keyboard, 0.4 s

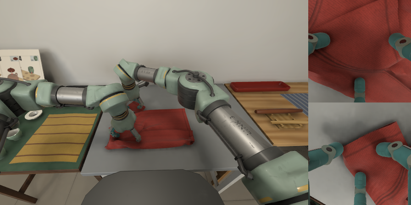R -113 466 509, -1 97 24, 3 24 -97, 51, tips 0 -34 147, 29 18 147, -29 18 147. L -108 462 326, 5 98 20, 22 -21 95, 88, tips 0 52 147, 45 -26 147, -46 -26 147. Base. Camera 486, 0 67 75, 100 0 0

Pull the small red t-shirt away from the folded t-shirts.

R> a2 w8 z2 middle -1 -1 0 L> middle 0 0 -1
